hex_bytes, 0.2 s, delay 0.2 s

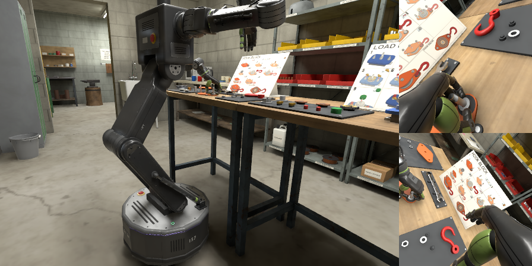R 231 -130 1205, 0 100 0, 40 0 92, 96, tips 15 -12 123, 21 106 124, 4 106 125, -13 107 122, -28 104 102. L 93 133 1428, 0 99 -11, -100 -1 -4, 11, tips 17 -28 106, 18 -64 108, 6 -45 63, -10 -43 56, -22 -42 51. Base. Camera 996, 0 26 96, 100 -1 0

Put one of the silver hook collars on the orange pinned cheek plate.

800800800800800800000800800800800800800800800800800800800800800800800800800800800800E8580680E8177F47C181C800800800800800800800800800800800800
